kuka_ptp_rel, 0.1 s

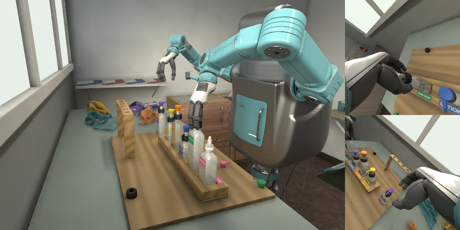R joints 126 90 -86 120 107 -79 20, 391 -342 312, -6 19 -98, 95 32 0, 44, tips 15 17 124, 24 77 125, 6 76 126. L joints 128 19 -108 116 90 -101 140, 438 115 217, 0 0 -100, -64 -77 0, 41, tips 15 -19 124, 24 -74 125, 6 -75 125. Torso joints 298. Base. Camera 749 745 447, -32 -90 -28, -94 33 2

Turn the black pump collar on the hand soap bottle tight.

R: PTP_REL {A1 -0.01, A2 -0.07, A3 -0.01, A4 -0.02, A5 -0.03, A6 0.02, A7 0.04}
R: GRIP(44.0)
L: PTP_REL {A1 0.95, A2 -2.80, A3 -2.65, A4 -4.86, A5 6.25, A6 -0.45, A7 5.62}
L: GRIP(41.1)
